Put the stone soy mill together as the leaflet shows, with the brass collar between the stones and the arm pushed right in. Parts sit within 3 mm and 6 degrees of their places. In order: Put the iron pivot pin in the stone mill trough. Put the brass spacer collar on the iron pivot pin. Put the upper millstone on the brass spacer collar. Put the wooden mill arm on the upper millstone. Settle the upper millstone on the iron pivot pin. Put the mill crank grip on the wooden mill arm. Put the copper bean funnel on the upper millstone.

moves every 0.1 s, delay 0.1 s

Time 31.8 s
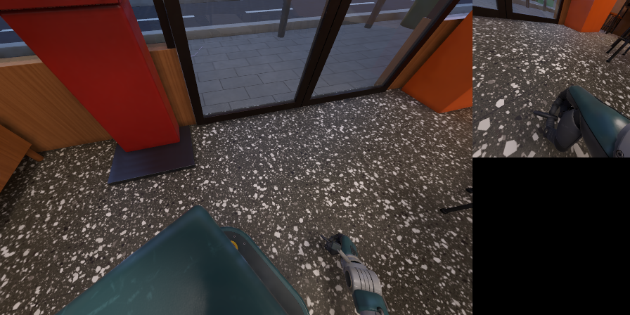C554 R598697278477593529578499563000t518535606i519555608m507544567r490541560l479540554e568625173 E548554

R500488501
R500493500
R500497500
hold
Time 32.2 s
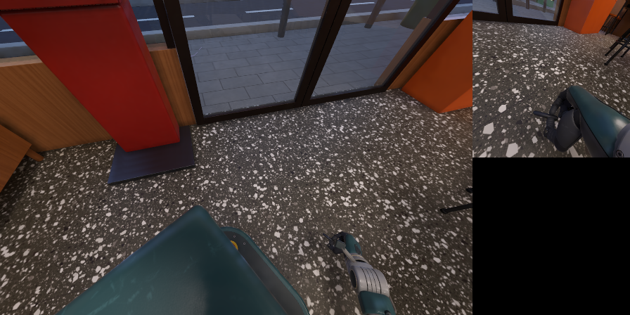C554 R598692278477593529578499563000t517535607i519555608m507544567r490541560l478540555e569624172 E548554

R500499500
hold
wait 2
R500509500
R500518500500501500500
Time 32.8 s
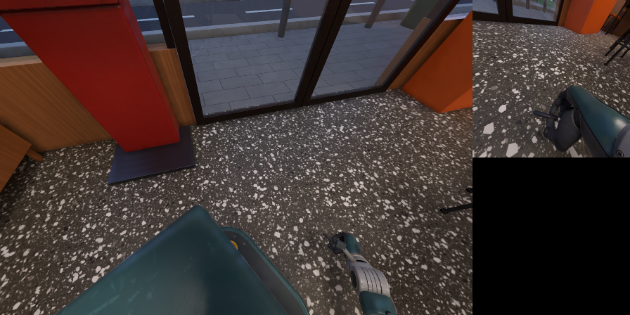C554 R598693278477593529578499563000t517535607i519555608m507544567r490541560l478540555e569624172 E548554

R499526500
R499529500
R500526500499500500500
R500518500
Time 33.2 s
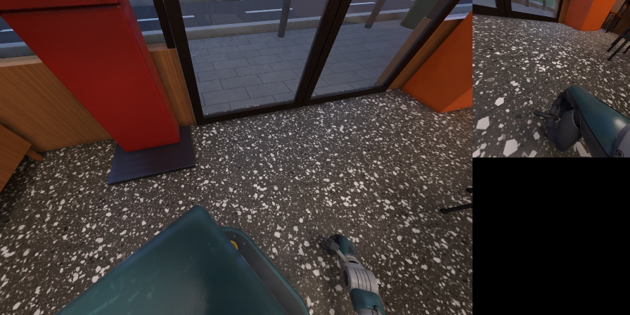C554 R598705278477593529578500563000t517535607i519555608m507544567r490541560l478540555e566628176 E548554

R500513500500500500500
R499511499t500502499i500498499
R500506500t500501500i500499500
R500503500t500499500i500501500
